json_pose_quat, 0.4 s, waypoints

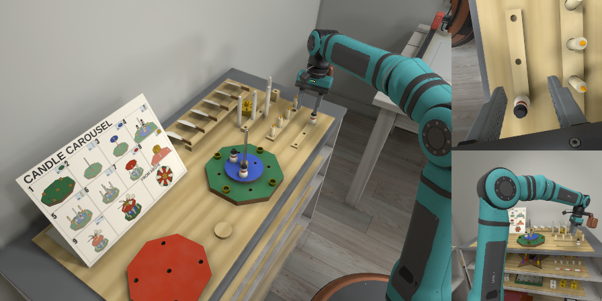R 529 -460 106, -1 21 -98, 100 4 0, 48. Base. Camera 323 521 834, 34 -63 -70, -88 -48 0
{"arm": {"position": [0.529, -0.460, 0.106], "rotation": [0.077, -0.690, -0.716, -0.075], "gripper": 0.048}, "base": [0.000, 0.000, 0.000]}

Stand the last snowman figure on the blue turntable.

{"arm": {"position": [0.509, -0.502, 0.092], "rotation": [0.069, -0.733, -0.672, -0.078]}}
